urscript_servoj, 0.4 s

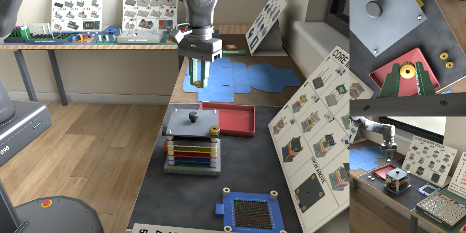R joints -24 51 63 0 67 -43, 644 191 932, 0 0 -100, -92 39 0, 23. Torso joints 453. Base. Camera 789 -516 1241, -26 83 -50, 96 27 -4
servoj([-0.4223, 0.8820, 1.0997, -0.0004, 1.1636, -0.7462])
rq_move(201)
set_torso([0.453])
set_base([0.000, 0.000, 0.0000])

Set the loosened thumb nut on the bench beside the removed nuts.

servoj([-0.5006, 0.8918, 1.2367, 0.0036, 1.0193, 0.2334])
rq_move(223)
set_base([0.000, 0.000, -0.0001])
